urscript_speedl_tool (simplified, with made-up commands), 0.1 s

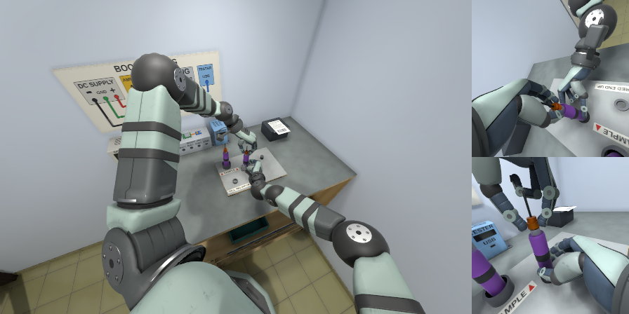R 47 567 472, -60 49 63, 72 0 69, 16, tips 13 25 104, 19 53 105, 6 54 105, -8 37 47. L 47 482 473, 0 100 0, -99 0 16, 14, tips 13 -25 104, 20 -51 105, 5 -52 105, -8 -34 50. Base. Head 39 47. Camera 611, 0 74 68, 100 0 0

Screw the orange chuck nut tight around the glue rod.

right: speedl(in_tool([0.000, 0.000, 0.000, 0.00, 0.00, 0.00]), a=5)
right: rq_move(251)
right: set_thumb([0.000, 0.000, 0.000])
right: set_index([0.000, 0.000, 0.000])
right: set_middle([0.000, 0.000, 0.000])
right: set_ring([0.000, 0.000, 0.000])
left: speedl(in_tool([-0.007, -0.001, 0.002, 0.01, 0.01, -2.04]), a=5)
left: rq_move(211)
left: set_thumb([0.000, 0.000, 0.000])
left: set_index([0.000, 0.000, 0.000])
left: set_middle([0.000, 0.000, 0.000])
left: set_ring([0.000, 0.000, 0.000])
set_base([0.000, 0.000, 0.00])
set_head([0.00, 0.00])
